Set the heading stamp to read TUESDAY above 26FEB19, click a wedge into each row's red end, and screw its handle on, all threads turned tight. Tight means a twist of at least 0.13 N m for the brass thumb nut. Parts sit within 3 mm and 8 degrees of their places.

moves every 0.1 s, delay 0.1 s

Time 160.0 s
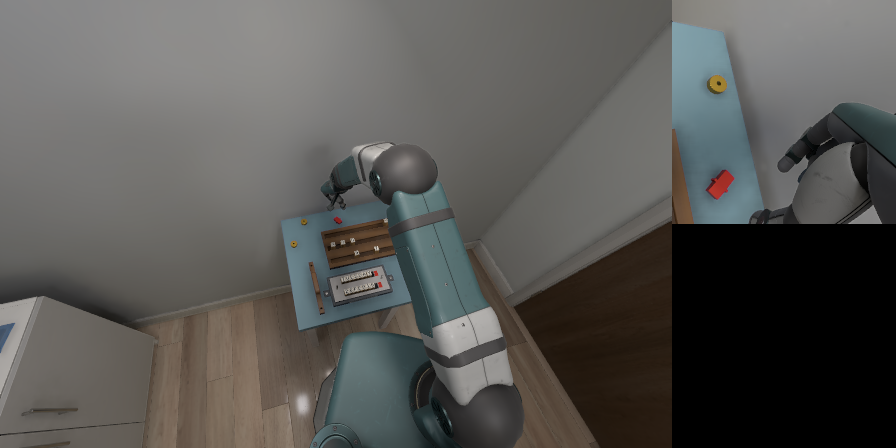C556 R500698400532595505433519571029t515517624i515577626m506544574e525578319 E514556

R502545499519496503500
R501542499517497503500
R501529499512498502500
R500514499507499501500
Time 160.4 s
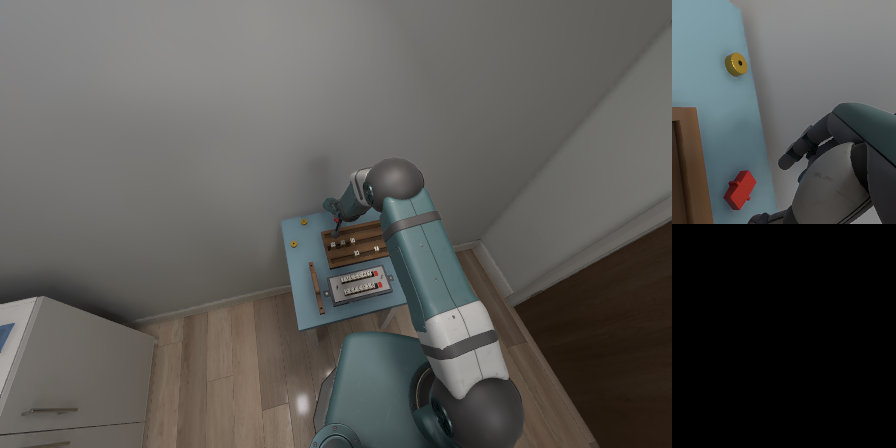C556 R501716400527592529429499570032t515515624i515579626m506544574e524589324 E514556

R500505500
hold
hold
hold
R500504499t500506500i500495500
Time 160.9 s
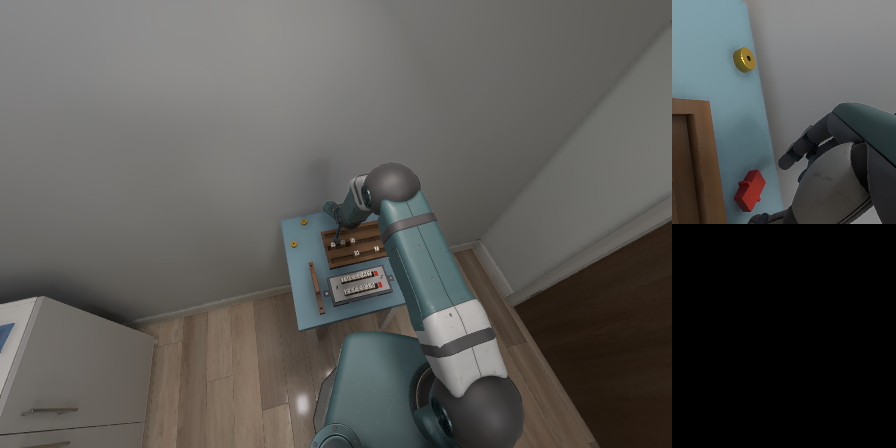C556 R501718400526591533428495570032t515515624i515579626m506544574e523593325 E514556

R500509500
R500512500t500506500i500494500
R500512501t500505500i500494500
R500509500t500504500i500494500
